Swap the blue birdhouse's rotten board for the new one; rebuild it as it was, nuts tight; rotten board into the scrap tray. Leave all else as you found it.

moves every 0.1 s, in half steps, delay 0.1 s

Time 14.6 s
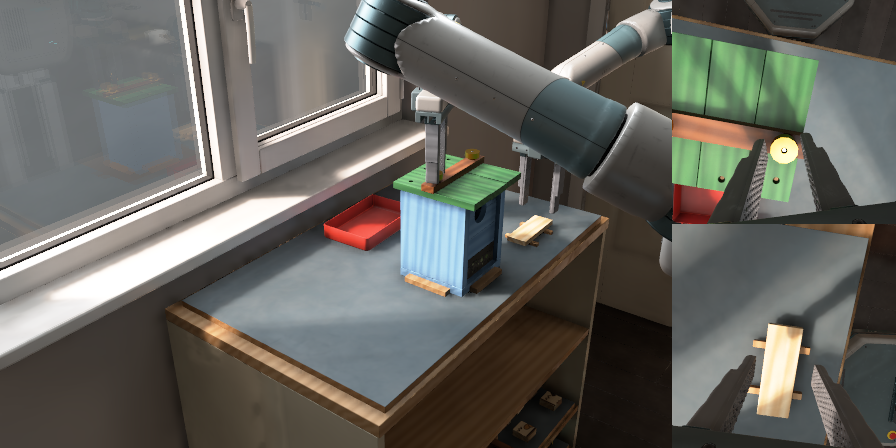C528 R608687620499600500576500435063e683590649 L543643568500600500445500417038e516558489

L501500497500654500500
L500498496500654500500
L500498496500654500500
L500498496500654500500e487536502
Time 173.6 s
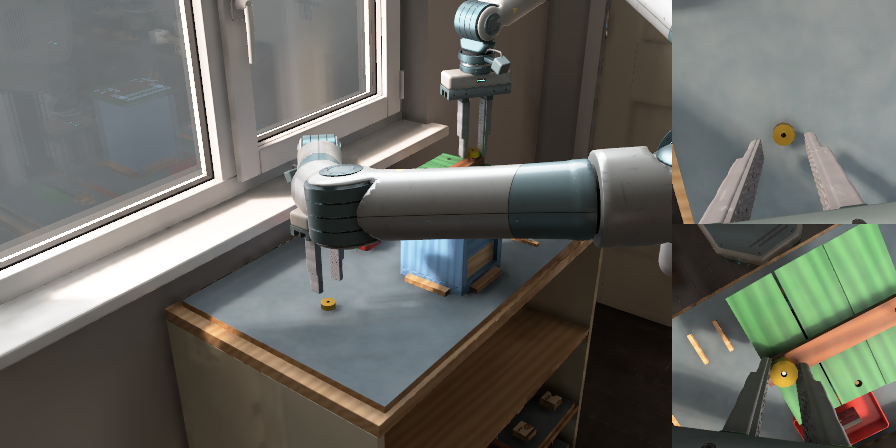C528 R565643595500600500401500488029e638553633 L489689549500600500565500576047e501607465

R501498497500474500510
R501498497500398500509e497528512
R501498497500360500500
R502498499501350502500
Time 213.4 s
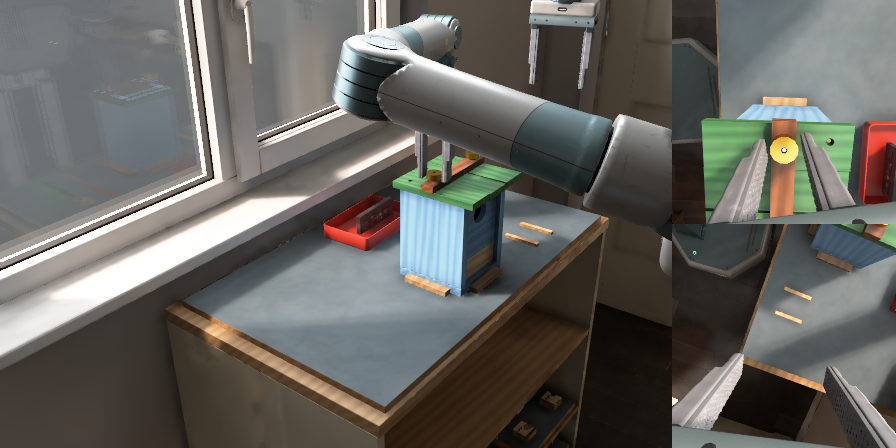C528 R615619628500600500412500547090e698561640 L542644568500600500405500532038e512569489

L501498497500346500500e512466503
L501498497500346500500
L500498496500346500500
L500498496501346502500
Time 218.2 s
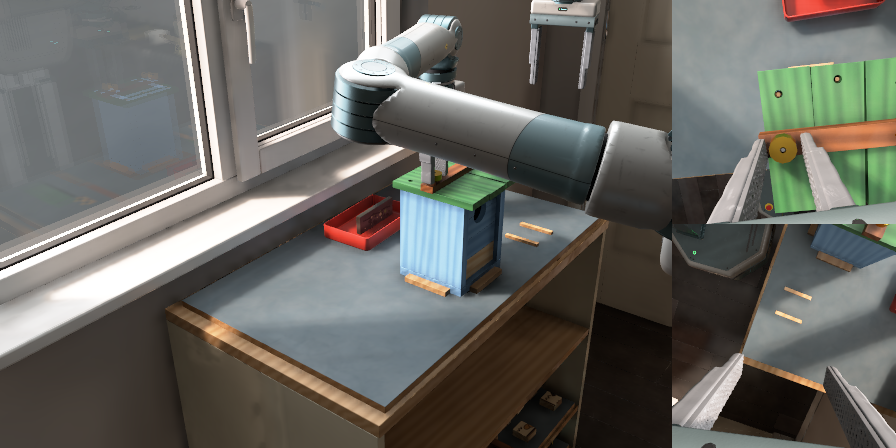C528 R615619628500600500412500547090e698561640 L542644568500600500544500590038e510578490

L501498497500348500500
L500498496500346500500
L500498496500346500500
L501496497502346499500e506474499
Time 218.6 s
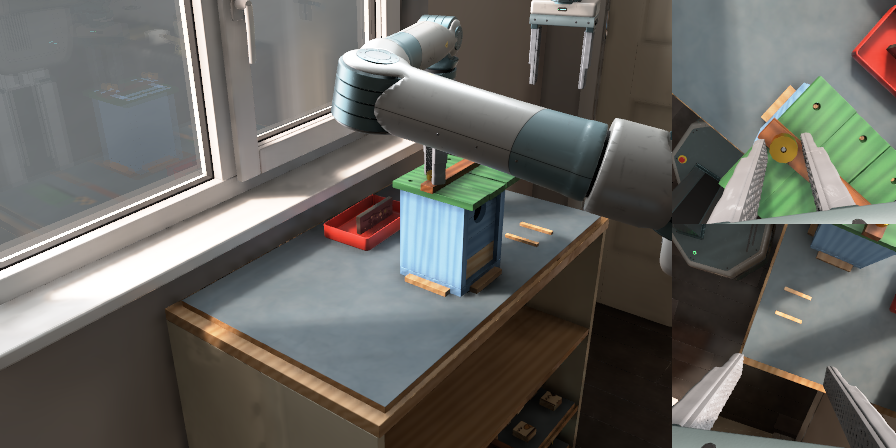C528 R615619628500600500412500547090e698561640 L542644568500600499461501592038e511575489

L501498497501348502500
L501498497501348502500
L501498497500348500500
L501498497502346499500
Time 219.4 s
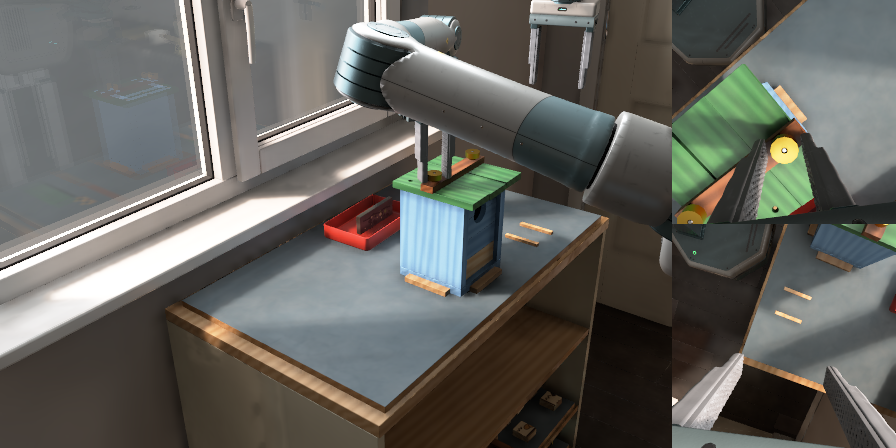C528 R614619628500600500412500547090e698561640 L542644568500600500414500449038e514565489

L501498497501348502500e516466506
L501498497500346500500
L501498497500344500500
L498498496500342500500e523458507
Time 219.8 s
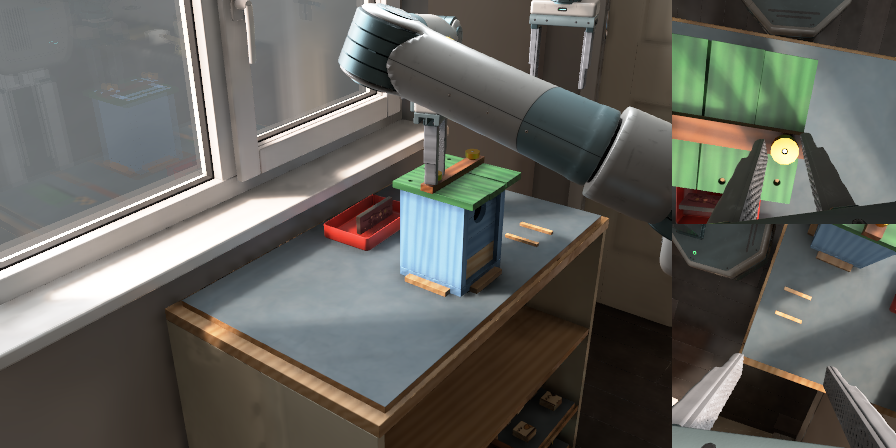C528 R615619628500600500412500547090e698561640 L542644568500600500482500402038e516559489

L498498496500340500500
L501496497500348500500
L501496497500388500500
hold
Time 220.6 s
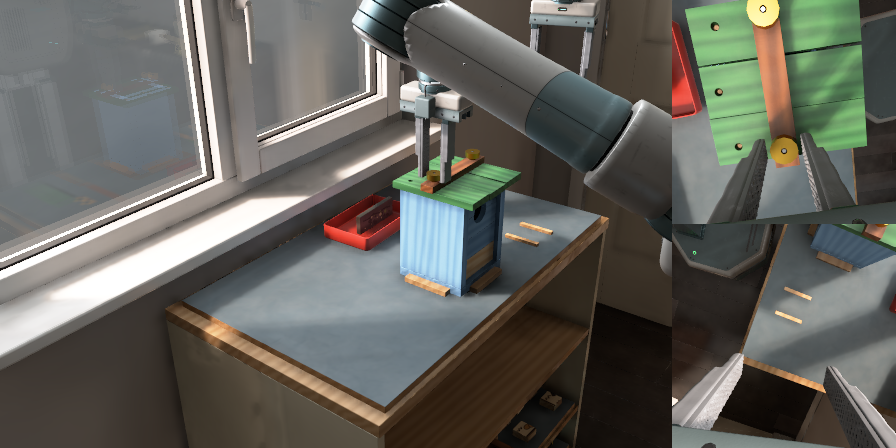C528 R615619628500600500412500547090e698561640 L542644568500600500576500435038e520551490

L501498497500550500480
L501498497500600500500
L500500496500640500500
L501500497500654500500
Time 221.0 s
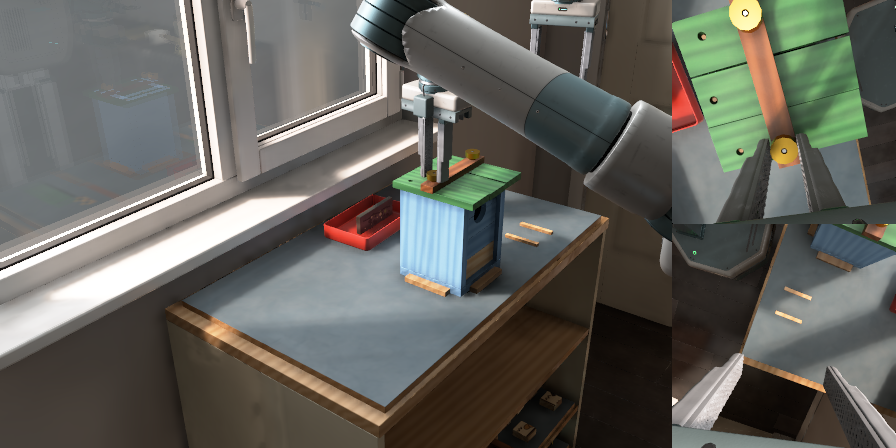C528 R615619628500600500412500547090e698561640 L542644568500600500553500415029e518554489

L501500497500656500500
L501500497500656500500e482540500
L501500497500654500500
L501500497500654500500
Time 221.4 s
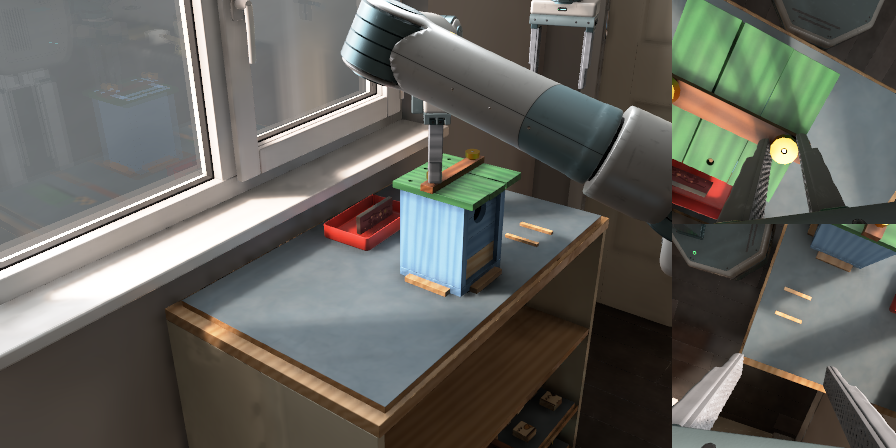C528 R614619628500600500412500547090e698561640 L542644568500600500469500405029e515561489

L501500497500654500500
L501500497499654498500
L502500499499654498500
L502500499499654498500e491534504
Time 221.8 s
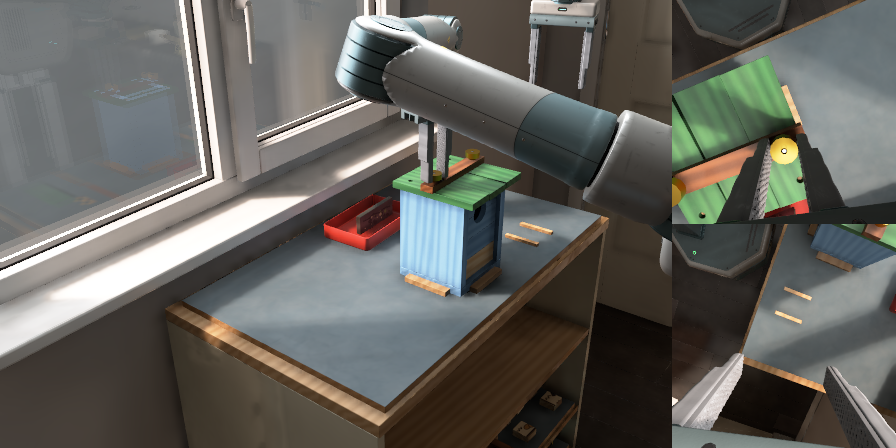C528 R614619628500600500412500547090e698561640 L542644568500600500408500461029e513567489

L502500499500654500500
L502500499502652499500
L502500499501652497500
L502500499499654498500
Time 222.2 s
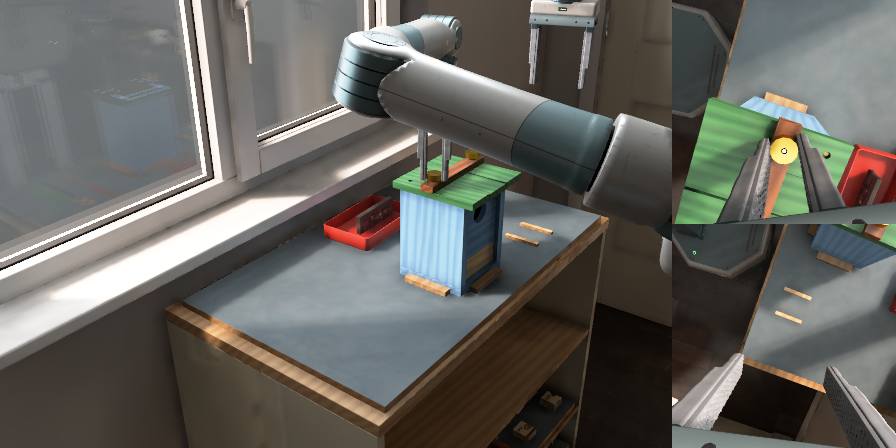C528 R614619628500600500412500547090e698561640 L542644568499600500410500543029e511572489

L504500498499644498500
L504500498499624498500
L504500498499604498500e499514503
L504500498499592498500
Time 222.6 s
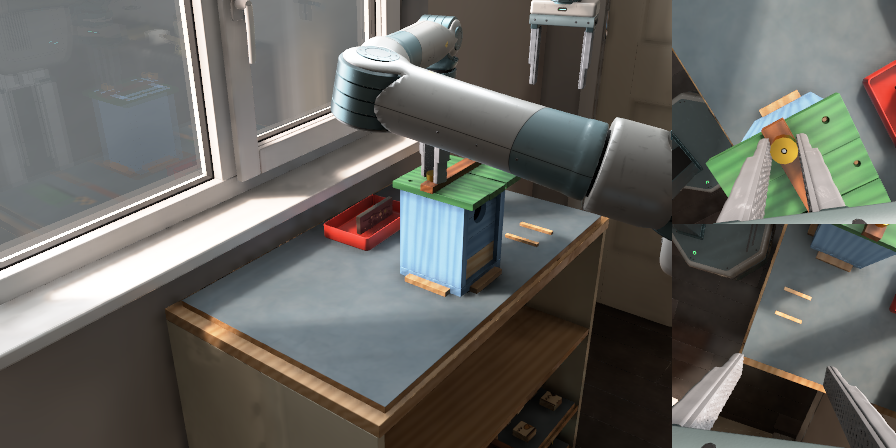C528 R614619628500600500412500547090e698561640 L542644568499600500465500594029e511576489

L504500498499586498500
L504500498499586498500
L504500498499584498500
L504500498499584498500
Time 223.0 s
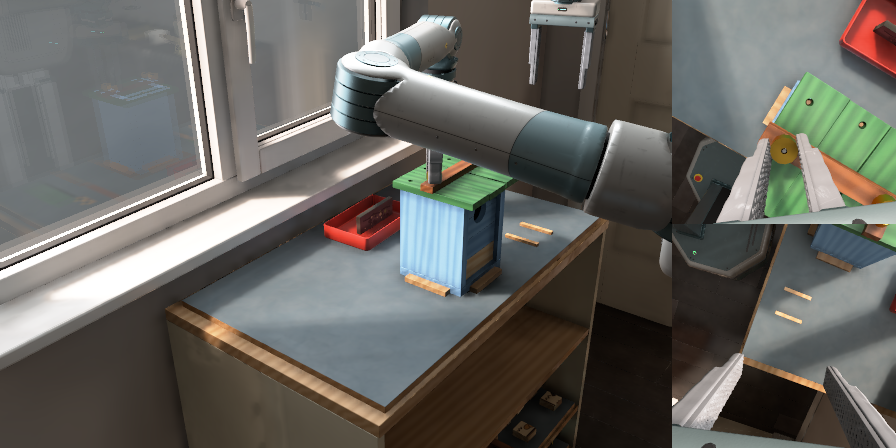C528 R614619628500600500412500547090e698562640 L542644568500600500513500599029e510577489

L504500498500584500500
L503500496500584500500
L503500496500584500500
L503500496500584500500
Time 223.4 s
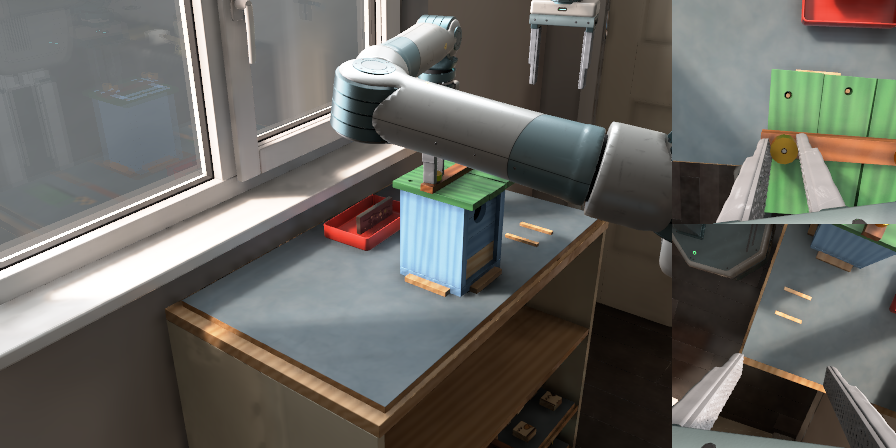C528 R614619628500600500412500547090e698562640 L542644568500600500557500582029e510580489

L503500496500584500500
L503500496500584500500
L503500496500584500500
L503500496500586500500e502508508
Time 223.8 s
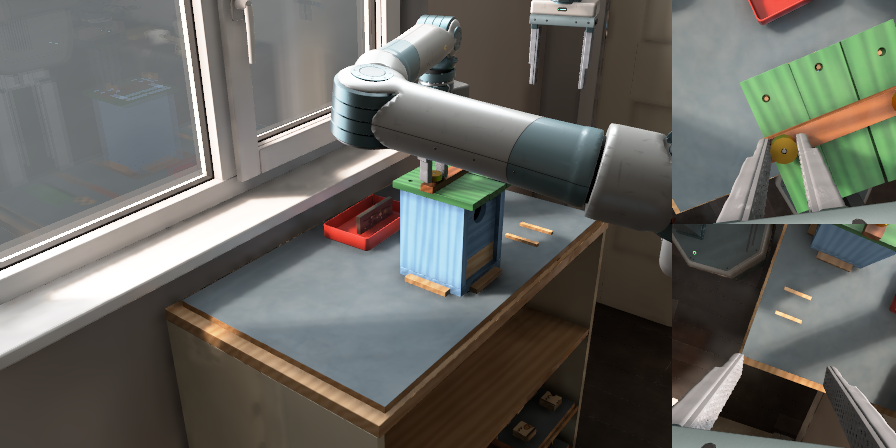C528 R615619628500600500412500547090e698562640 L542644568500600500588500548029e510582490

L503500496500586500500
L503500496500586500500
L503500496500574500500
L503500496500550500500
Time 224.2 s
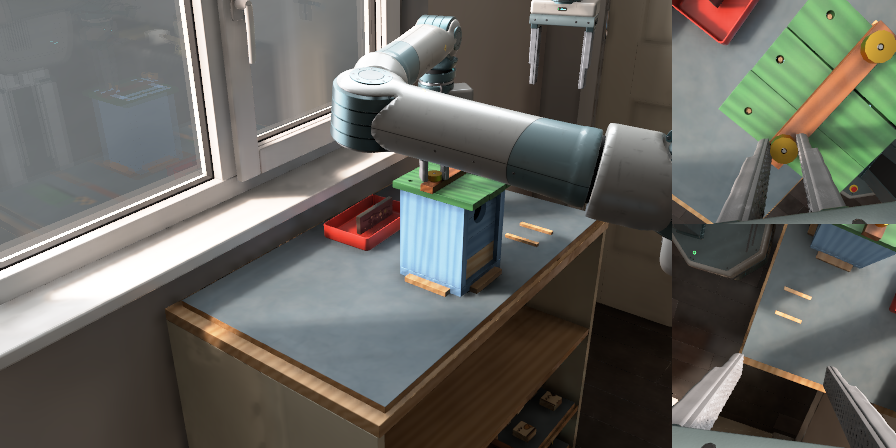C528 R615619628500600500412500547090e698561640 L542644568500600500600500503030e509583490

hold
hold
hold
hold
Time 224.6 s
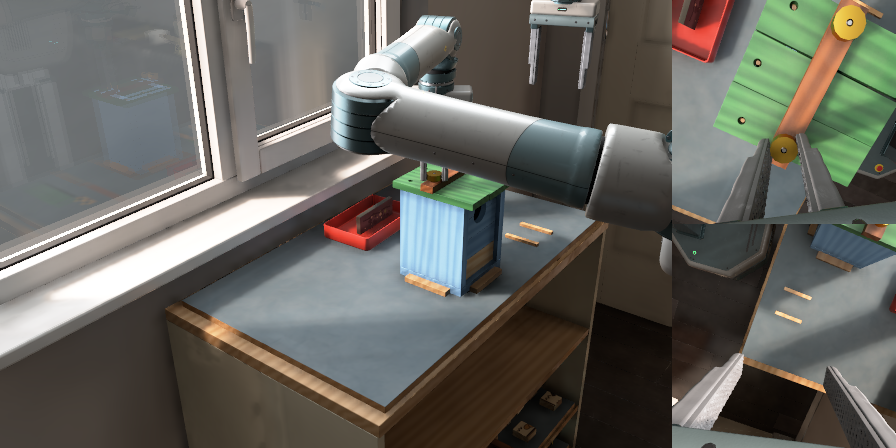C528 R614619628500600500412500547090e698561640 L542644568500600500599500488028e509583490

L501498497500502500510
hold
L501498497500500500500
hold
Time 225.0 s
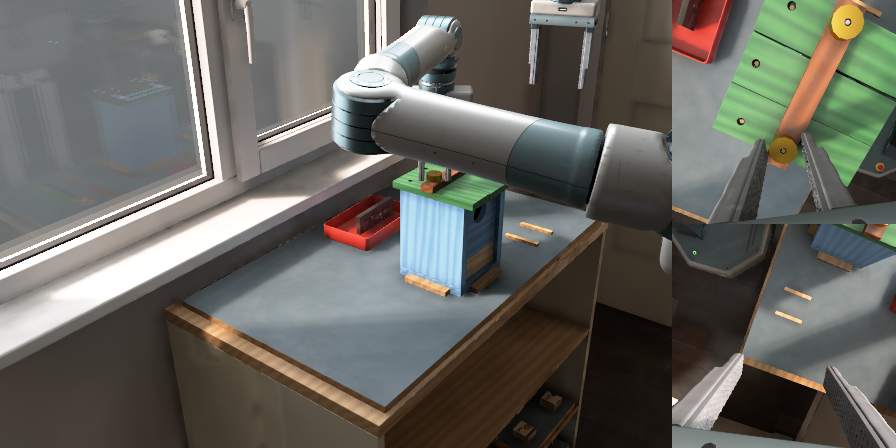C528 R615619628500600500412500547090e698561640 L542644568500600500599500487038e510583490

L501498497500494500500
L501498497500456500500
L501498497500412500500
L501498497500374500500e503488501
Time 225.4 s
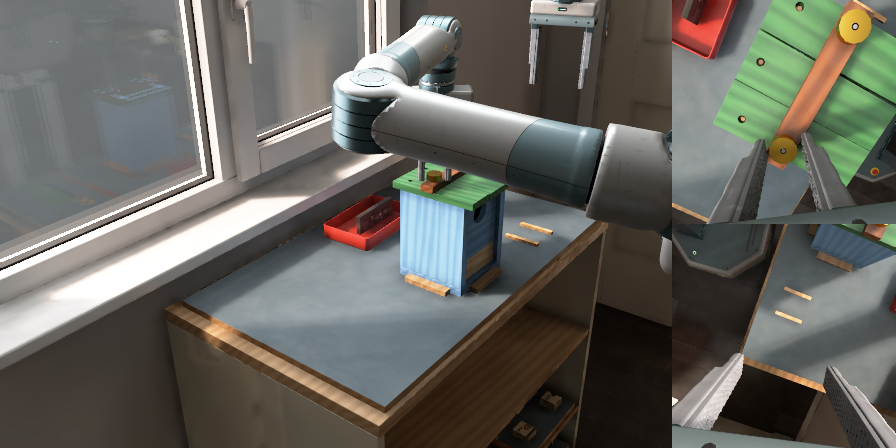C528 R615619628500600500412500547090e698561640 L542644568500600500600500506038e510583490

L501498497500358500480
L500498496500384500500
L501498497500428500500
L499498498500466500500
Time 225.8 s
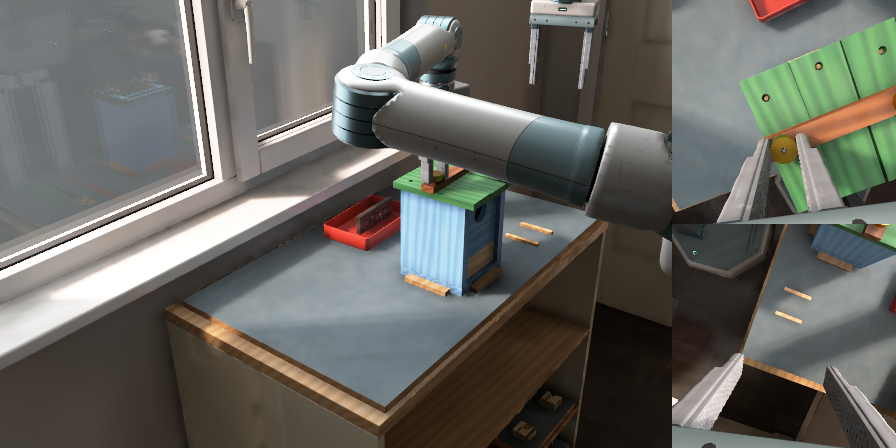C528 R615619628500600500412500547090e698561640 L542644568500600500575500566028e510581490

hold
hold
hold
L499498498501520502500
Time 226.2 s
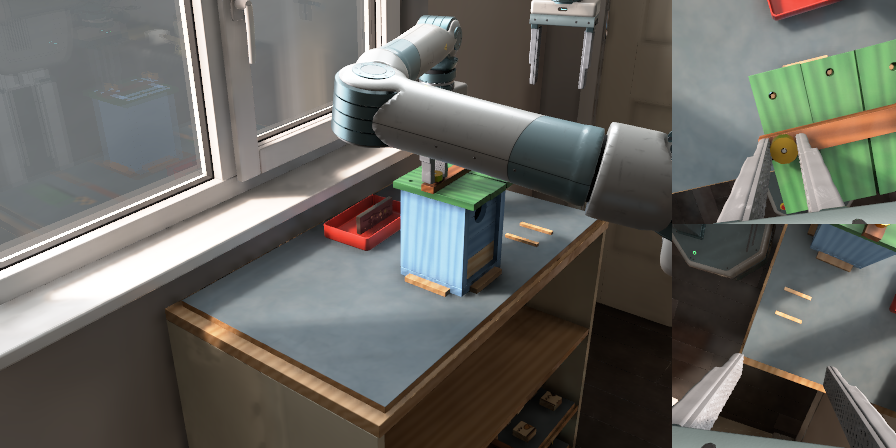C528 R615619628500600500412500547090e698561640 L542644568500600499572500570028e510581490

L499498498501550502500
L499498498502576499500
L501498497500588500500e500510504
L501498497500572500500
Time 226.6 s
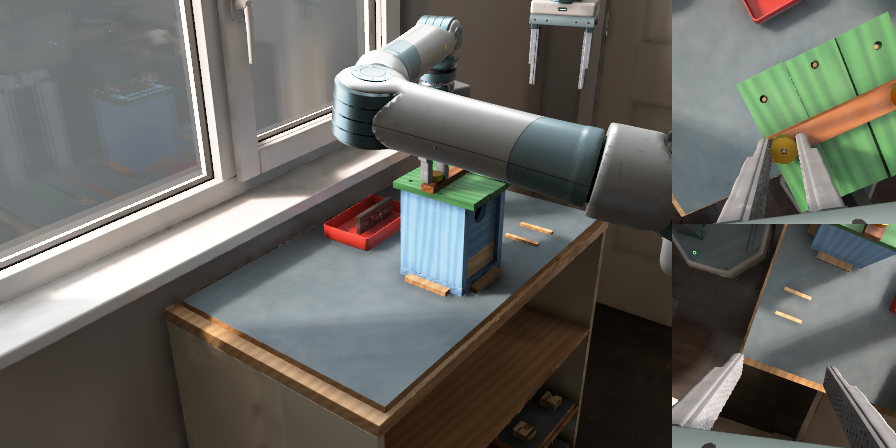C528 R615619628500600500412500547090e698561640 L542644568500600500590500543029e510582490

L501498497500546500518
hold
hold
L500498496
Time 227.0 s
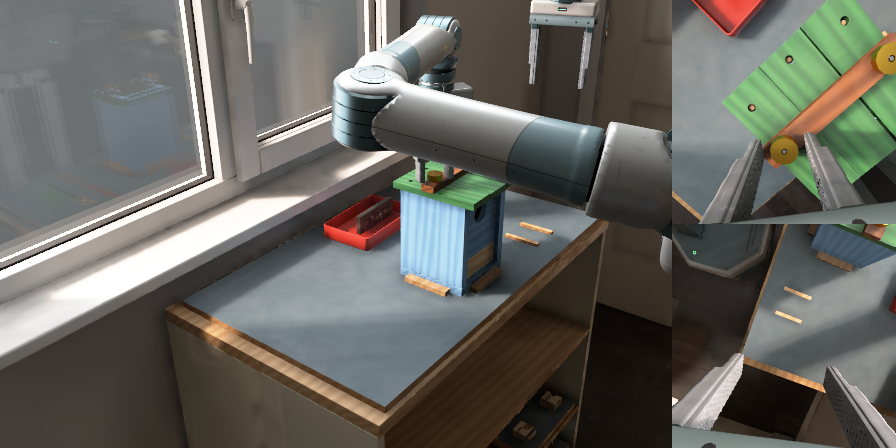C528 R615619628500600500412500547090e698561640 L542644568500600500597500525047e510582490

hold
L500482496
L500458496
L500432476
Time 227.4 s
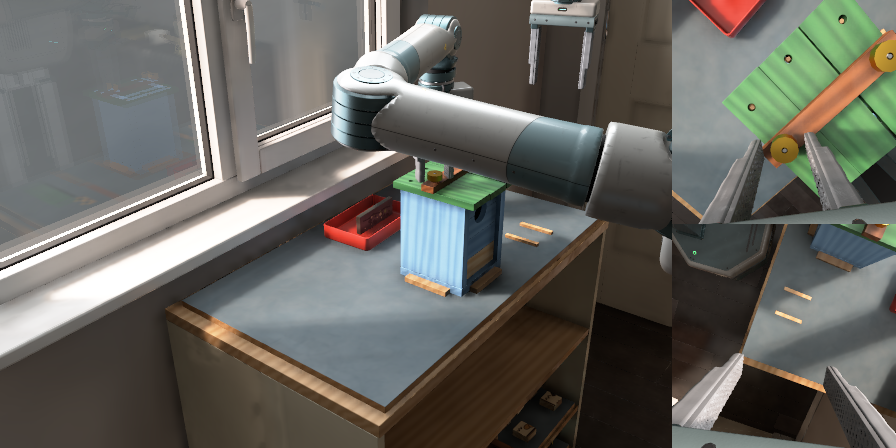C528 R614619628500600500412500547090e698561640 L542642568500600499597500525047e510581490

L498416450500500500540
L494424412500500500540
L490446381500500500532e469466397
L489458364e467476383
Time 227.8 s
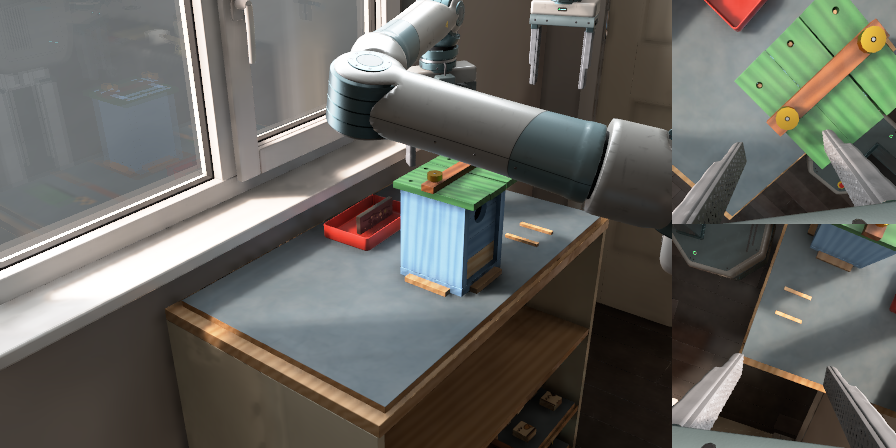C528 R615619628500600500412500547090e698561640 L541630558500600500597500525090e507574480

L490454361500500500500e472474380
L493444391
L497438428
L501450464
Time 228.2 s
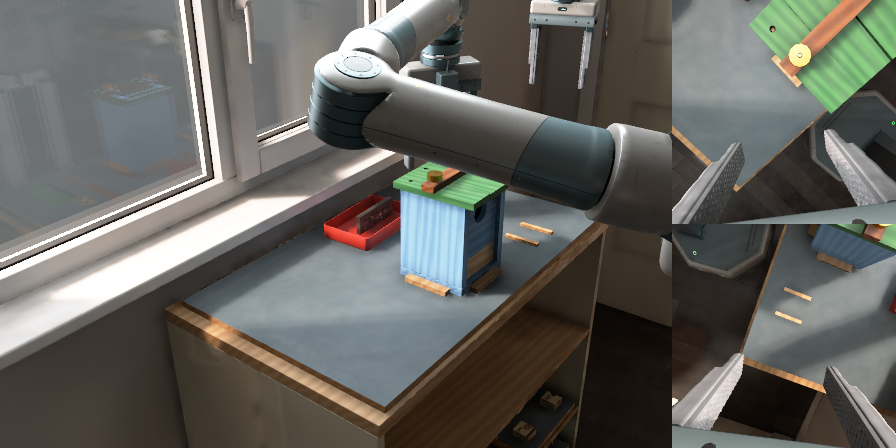C528 R614618628500600500412500547090e698561640 L540622539500600501597500525090e503570464

L502468486
hold
hold
hold
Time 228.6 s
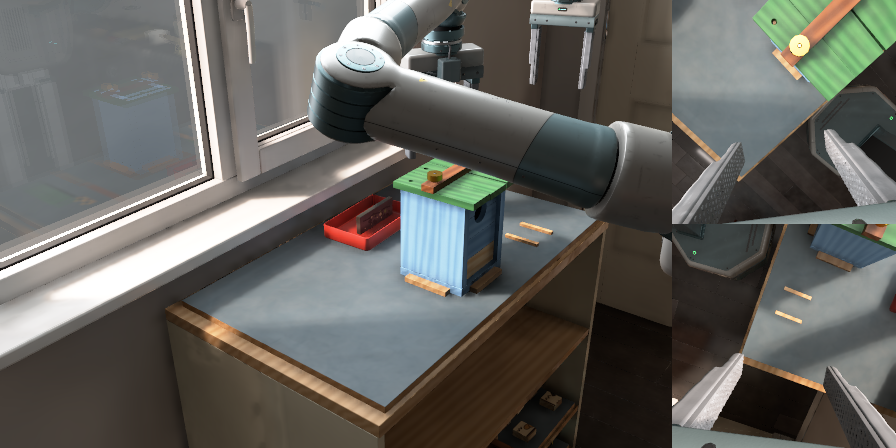C528 R615619628500600500412500547090e698561640 L540619538500600500597500525090e504568463

hold
hold
hold
hold
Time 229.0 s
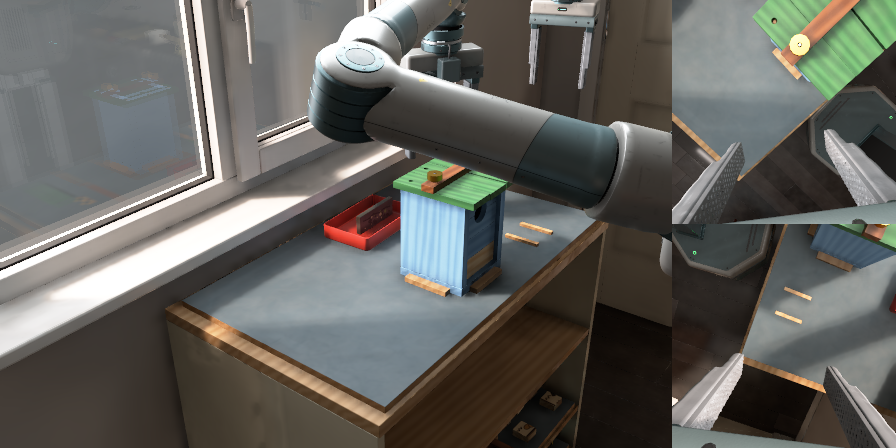C528 R615619628500600500412500547090e698561640 L540619538500600500597500525090e504568463

hold
hold
hold
hold
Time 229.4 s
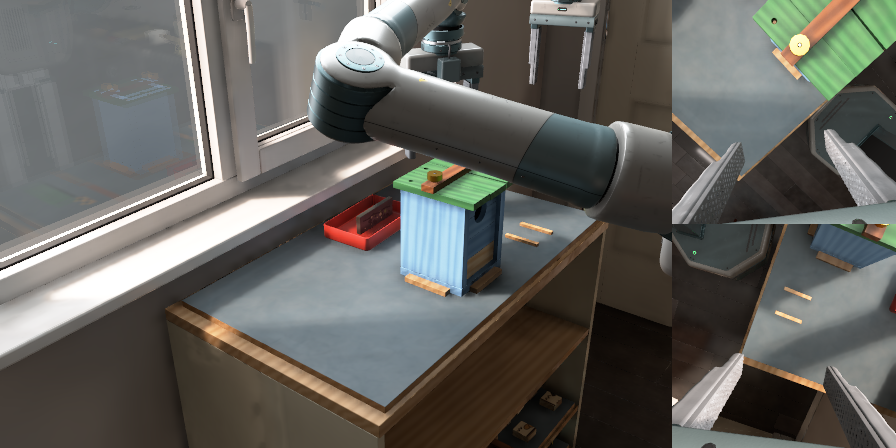C528 R615619628500600500412500547090e698561640 L540619538500600500597500525090e504568463

done
